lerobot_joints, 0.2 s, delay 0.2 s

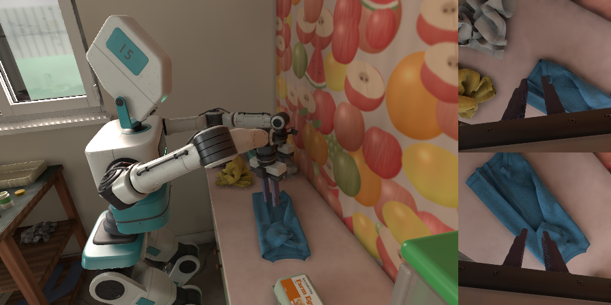R joints 119 22 -123 91 -66 67 25, 511 -111 111, 10 1 -100, 54 -84 4, 31. L joints 90 6 -83 45 87 -98 -109, 587 79 90, -7 0 -100, 53 -85 -4, 29. Torso joints 220. Base. Camera 279 -899 701, 10 90 -43, 99 -15 -8
{"right_j1.pos": 119.0, "right_j2.pos": 22.2, "right_j3.pos": -122.6, "right_j4.pos": 90.9, "right_j5.pos": -66.5, "right_j6.pos": 67.5, "right_j7.pos": 24.8, "right_grip.pos": 24, "left_j1.pos": 89.7, "left_j2.pos": 5.5, "left_j3.pos": -82.9, "left_j4.pos": 44.8, "left_j5.pos": 87.2, "left_j6.pos": -98.0, "left_j7.pos": -108.5, "left_grip.pos": 22, "t1.pos": 219.6, "forward.pos": 0.0, "left.pos": 0.0, "turn_left.pos": 0.0}

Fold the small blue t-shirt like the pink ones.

{"right_j1.pos": 123.7, "right_j2.pos": 17.8, "right_j3.pos": -125.1, "right_j4.pos": 97.7, "right_j5.pos": -67.1, "right_j6.pos": 62.8, "right_j7.pos": 51.1, "right_grip.pos": 24, "left_j1.pos": 90.5, "left_j2.pos": 4.5, "left_j3.pos": -84.3, "left_j4.pos": 42.0, "left_j5.pos": 88.6, "left_j6.pos": -96.4, "left_j7.pos": -127.2, "left_grip.pos": 25, "t1.pos": 220.0, "forward.pos": 0.0, "left.pos": 0.0, "turn_left.pos": 0.0}
